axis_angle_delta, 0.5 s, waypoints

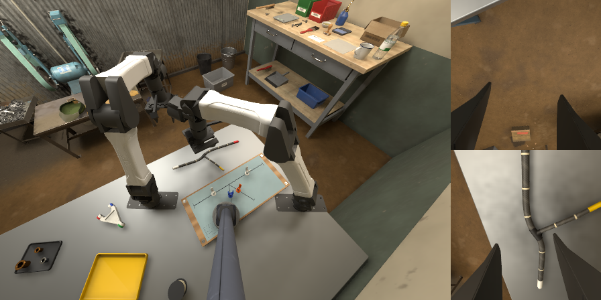R 290 72 111, 12 7 -99, -83 -55 -14, 60. L 398 293 110, -2 1 -100, 0 100 1, 75. Camera -91 1 631, 54 1 -84, 2 -100 0

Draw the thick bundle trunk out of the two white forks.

right position: -0.2 -0.3 0.0; rotation: -0.89 0.43 -0.13 0.9
left position: 0.0 0.0 0.0
